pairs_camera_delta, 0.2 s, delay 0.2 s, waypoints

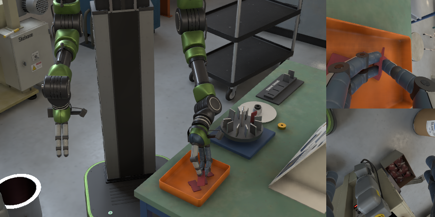R -341 123 1642, 1 95 31, 11 31 -95, 126, tips 0 -75 146, 12 74 147, -12 74 147. L 124 207 1557, 3 98 -20, -56 -15 -82, 0, tips 0 8 144, 12 -7 146, -12 -7 146. Base. Camera 1084, 0 -83 -55

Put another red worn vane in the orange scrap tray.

R: position x=+0 y=+0 z=+0 rotation rx=+0.7 ry=-0.2 rz=+0.0 index index_x=+0 index_y=+0 index_z=+0 middle middle_x=+0 middle_y=+0 middle_z=+0 | L: position x=+0 y=+2 z=+2 rotation rx=+0.1 ry=+0.0 rz=+0.0 grip=+1 thumb thumb_x=+0 thumb_y=-6 thumb_z=-2 index index_x=+0 index_y=+6 index_z=-2 middle middle_x=+0 middle_y=+6 middle_z=-2 | base forward=+0 left=+0 turn_left=+0.0
